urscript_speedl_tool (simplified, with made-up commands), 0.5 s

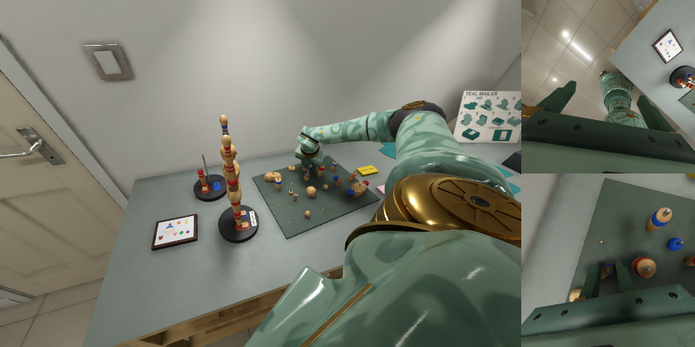R 223 516 613, 24 91 34, 80 0 -60, 27. L -383 171 11, 0 100 0, 70 0 72, 110. Base. Head -46 42. Camera 551, 0 67 74, 100 0 0

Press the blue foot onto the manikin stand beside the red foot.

right: speedl(in_tool([0.000, 0.000, 0.000, 0.00, 0.00, 0.00]), a=5)
right: rq_move(254)
left: speedl(in_tool([0.000, 0.000, 0.000, 0.00, 0.00, 0.00]), a=5)
left: rq_move(0)
set_base([0.000, 0.000, 0.000])
set_head([0.00, 0.00])
